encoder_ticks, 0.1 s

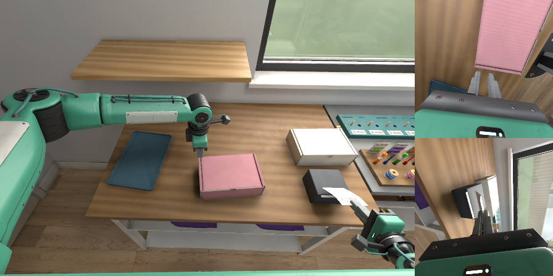R joints 55 98 -121 135 -55 -53 38, 362 -448 159, 90 -4 -42, 42 -1 91, 0. L joints 82 19 -101 90 82 -76 -13, 578 20 148, 0 0 -100, -100 -7 0, 18. Torso joints 727. Base. Head -1 49. Camera 131 -3 735, 66 -1 -75, -1 -100 0
2679,3162,668,3580,1425,1445,2477,0,2977,2260,899,3070,2976,1180,1900,18,727,0,0,2048,2040,2602

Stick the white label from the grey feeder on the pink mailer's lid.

2674,3079,679,3610,1496,1371,2401,0,2977,2260,899,3069,2976,1180,1899,18,726,0,0,2048,2041,2602
